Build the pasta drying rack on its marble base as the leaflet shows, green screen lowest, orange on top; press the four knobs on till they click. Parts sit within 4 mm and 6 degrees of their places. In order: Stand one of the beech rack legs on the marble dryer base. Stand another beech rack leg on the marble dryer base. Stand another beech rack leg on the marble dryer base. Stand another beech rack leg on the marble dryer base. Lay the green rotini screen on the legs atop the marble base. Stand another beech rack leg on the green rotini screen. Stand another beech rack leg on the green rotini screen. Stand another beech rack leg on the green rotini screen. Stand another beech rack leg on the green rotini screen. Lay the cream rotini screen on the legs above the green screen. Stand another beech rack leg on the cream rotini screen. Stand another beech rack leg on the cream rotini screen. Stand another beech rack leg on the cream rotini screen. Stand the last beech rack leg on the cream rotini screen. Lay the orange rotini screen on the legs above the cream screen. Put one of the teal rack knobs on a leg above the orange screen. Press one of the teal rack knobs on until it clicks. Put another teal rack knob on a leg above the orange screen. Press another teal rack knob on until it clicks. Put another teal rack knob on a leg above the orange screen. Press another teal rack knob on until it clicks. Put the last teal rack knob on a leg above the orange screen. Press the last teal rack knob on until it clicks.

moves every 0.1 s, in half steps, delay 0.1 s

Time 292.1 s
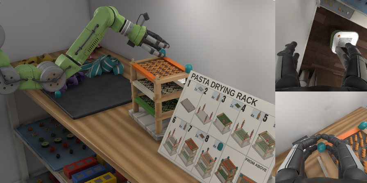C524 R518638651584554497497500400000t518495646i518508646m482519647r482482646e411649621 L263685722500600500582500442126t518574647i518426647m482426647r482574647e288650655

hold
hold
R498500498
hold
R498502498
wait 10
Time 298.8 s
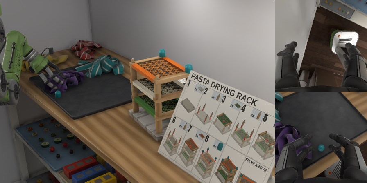C524 R403683692562579504506500400044t518470646i518530646m482530647r482470647e368661617 L263685722500600500582500442126t518574647i518426647m482426647r482574647e287650655

R500498498
hold
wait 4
R502500496
hold
hold
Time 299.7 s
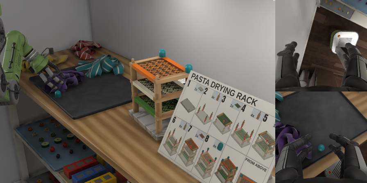C524 R404683692561579504506500400044t518470646i518530646m482530647r482470647e368661617 L263685722500600500582500442126t518574647i518426647m482426647r482574647e287650655

R500498498
hold
R500502498t500502500i500497500m500497500r500503500
R498516498t500505500i500495500m500495500r500505500
R498532498m500495500r500505500
R498542500t500505500i500495500m500495500r500505500
R498544498t500504500i500495500m500495500r500505500
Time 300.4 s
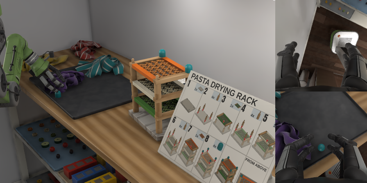C524 R403691692561579503506499400032t518476646i518524646m482524647r482476647e368664616 L263685722500600500582500442126t518574647i518426647m482426647r482574647e287650655

R498530498t500504500i500495500m500495500r500505500
R498516498t500504500i500495500m500495500r500505500
R500506498t500504500i500495500m500495500r500505500
Rt500504500i500495500m500495500r500505500
Rt500504500i500495500m500499500r500499500
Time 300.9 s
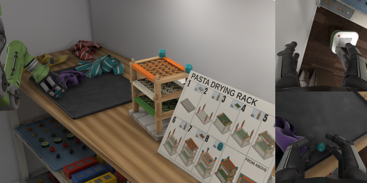C524 R403694692562579504506500400019t518482646i518517646m482519647r482481647e368666616 L263685722500600500582500442126t518574647i518426647m482426647r482574647e287650655

Rt500504500i500495500m500500499r500500499
Rt500504500i500495500
Rt500504500i500495500
Rt500504500i500495500r500500501
Rt500504500i500495500m500500501r500499500
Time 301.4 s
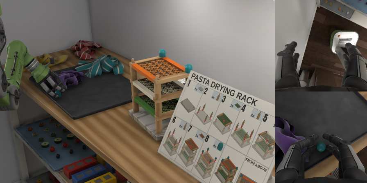C524 R403694692561579504506500400005t518489646i518510647m482520646r482480647e368666615 L263685722500600500582500442126t518574647i518426647m482426647r482574647e287650655

Rt500504500i500495500m500501500
Rt500504500i500495500
Rt500504500
Ri500499500m500499500
R500484498t500503498i500494497m500493498r500506498
R500462498t500503500i500498499m500498500r500502500
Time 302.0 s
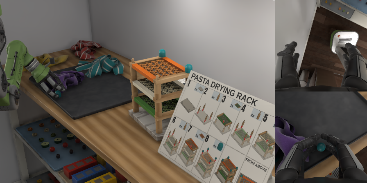C524 R403693692561579504506500400000t518493647i518506647m482519646r482480646e368666616 L263685722500600500582500442126t518574647i518426647m482426647r482574647e287650655

R502438498t500501500m500501500r500499500
R504420496t500504498i500494497m500496499r500504499
R519414491500500500500i500493497
R541418485t500504498m500495499r500505499
R567434480
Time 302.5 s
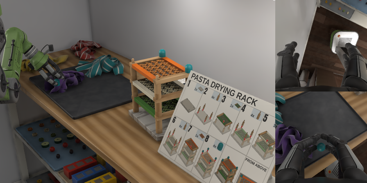C524 R406675691561579504507500400000t518493646i518506647m482518646r482481646e369657618 L263686722500600500582500442126t518574647i518426647m482426647r482574647e287650655

R587450474
R596460468
R598464466500498498500
R596464460
R591464454t500503499
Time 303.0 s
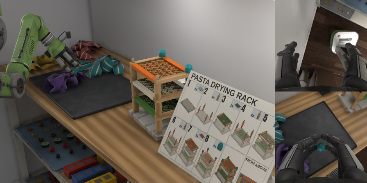C524 R433662682561579505508500400000t518493646i518506647m482518646r482481646e375655618 L263685722500600500582500442126t518574647i518426647m482426647r482574647e287650655

R587462446i500494498
R582462439
R578462433500498500500
R576462429i500495498
R571462425
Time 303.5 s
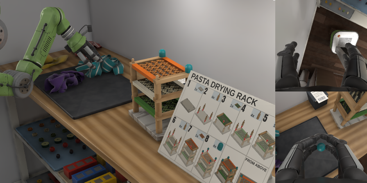C524 R456652666560579505509500400000t518493647i518505647m482518646r482481646e383652616 L263685722500600500582500442126t518574647i518426647m482426647r482574647e287650655

R567460422t500503498
R565462420500500498500
R563462418
R561462418500498498500
R559462418t500503499
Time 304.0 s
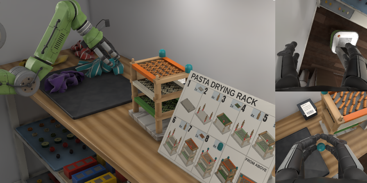C524 R474642645561579506510500401000t518493646i518505647m482518646r482481646e391647611 L263685722500600500582500442126t518574647i518426647m482426647r482574647e287650655

R561462416
R561462416
R559462416i500496498
R559462416
R561462418500498498500
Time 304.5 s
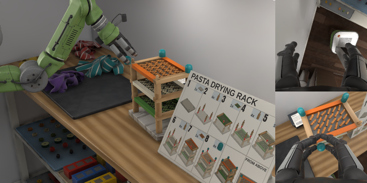C524 R491632622561579506510500401000t518493646i518505647m482518646r482481646e404640605 L263685722500600500582500442126t518574647i518426647m482426647r482574647e287650655

R561462418
R559462416i500496498
R559464416t500502499
R555484424
R548514435500500498500
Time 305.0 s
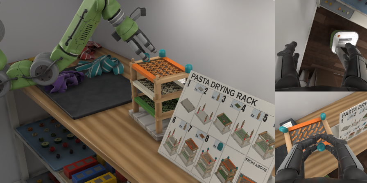C524 R507623602561579507511500401000t518493646i518505646m482518646r482481646e418630596 L263685722500600500582500442126t518574647i518426647m482426647r482574647e287650655

R531534454
R513540479
R502532496
hold
R496502502
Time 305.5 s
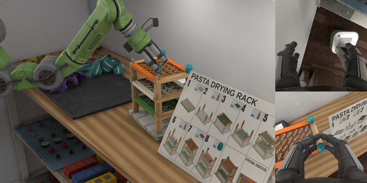C524 R513632594561579507512500401000t518492646i518505646m482518646r482481646e419635593 L263685722500600500582500442126t518574647i518426647m482426647r482574647e287650655

hold
hold
hold
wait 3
R494498500
hold
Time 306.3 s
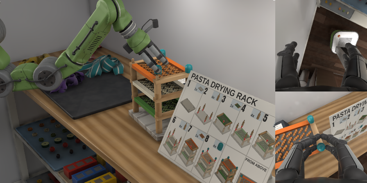C524 R513632594561579507511500401000t518492646i518505646m482518646r482481646e418635593 L263685722500600500582500442126t518574647i518426647m482426647r482574647e287650655

R496496500
R496496500
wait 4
Rt500502498
hold
Ri500497498
hold
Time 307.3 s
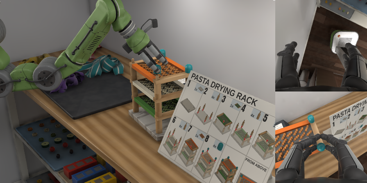C524 R513632594561579507511500401000t518492645i518505646m482518646r482481646e418635593 L263685722500600500582500442126t518574647i518426647m482426647r482574647e287650655

R496498496
R496502494
R496506496
R498510498
R498514500
R496518500
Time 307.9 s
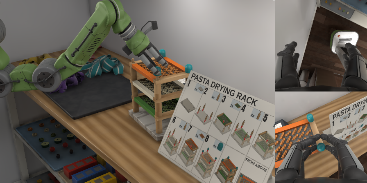C524 R512634594561579507511500401000t518492645i518505646m482518646r482481646e417637593 L263685722500600500582500442126t518574647i518426647m482426647r482574647e287650655

R496516498
R498512498
hold
hold
hold
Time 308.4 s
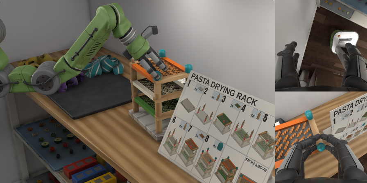C524 R512637594561579507511500401000t518492645i518505646m482518646r482481646e416639593 L263685722500600500582500442126t518574647i518426647m482426647r482574647e287650655

R498498500500502500500
Rt500499500i500501500m500497499r500502499
R496498498500502500500t500489501i500511501m500502500r500498500
R496494498500504500500t500481501i500521501m500507500r500494500
R498478500t500483501i500521501m500508501r500493501
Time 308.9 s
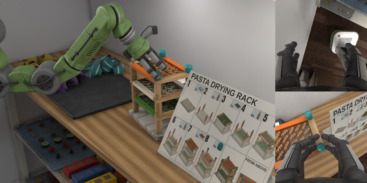C524 R512636594561579506509500400025t518478647i518519647m482522646r482477646e416639593 L263685722500600500582500442126t518574647i518426647m482426647r482574647e287650655

R498462502i500513500m500506500r500495500
R495462516
R494472532r500499500
R494488532500498500500
R496504524t500501500
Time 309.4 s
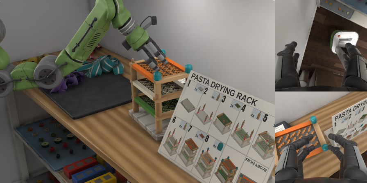C524 R512630599561579506509500400039t518472647i518527647m482526646r482473647e418634596 L263685722500600500582500442126t518574647i518426647m482426647r482574647e287650655

R499514512i500499500
R500516502
R500518500500498500500
R502522500m500501501
R504526500502498502500
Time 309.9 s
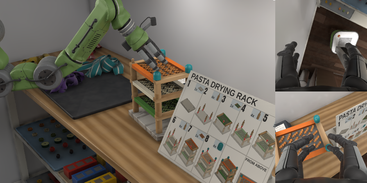C524 R512632601562578505510499401037t518473647i518527647m482524645r482473647e418636597 L263685722500600500582500442126t518574647i518426647m482426647r482574647e287650655

R506528502
R506530502m500503503
Rm500504503
Rm500504504
R506528502
R504518500m500505504
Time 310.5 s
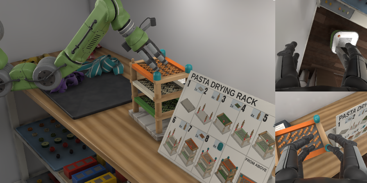C524 R512632601562578505511498401037t518473647i518527647m482525645r482473647e418636597 L263686722500600500582500442126t518574647i518426647m482426647r482574647e287650655

R500508500m500505504
R500496494m500505504
R499488484
R500498470m500504501
R497512460m500500499
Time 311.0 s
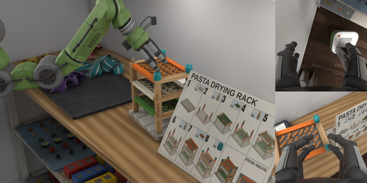C524 R512631598561579507511500401037t518473647i518527647m482530649r482473647e418635595 L263685722500600500582500442126t518574647i518426647m482426647r482574647e287650655

R496524470m500497498
R497526488m500497498
R498518500
hold
R498500500
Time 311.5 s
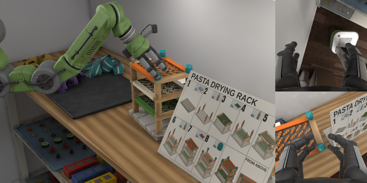C524 R512636594561579507511500401037t518473647i518527647m482527647r482473647e417638593 L263685722500600500582500442126t518574647i518426647m482426647r482574647e287650655

hold
hold
hold
hold
R498504500t500503500i500497500m500496500r500503500
R498508500t500505500i500495500m500494500r500505500
